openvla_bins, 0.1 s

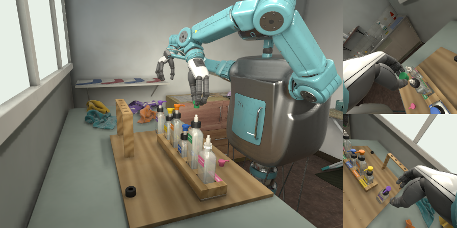R -21 -192 1136, 11 99 12, -79 16 -59, 44, tips 15 17 124, 24 77 125, 6 76 126. L 85 -45 714, -1 96 28, -35 -26 90, 18, tips 15 -30 124, 24 -64 125, 7 -63 125. Base. Camera 447, 2 -96 -28

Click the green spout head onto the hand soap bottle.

128 128 128 128 128 128 117 128 128 128 128 128 128 128 128 128 129 133 130 130 131 129 9 128 128 128 128 128 128 128 128 128 128 128 128
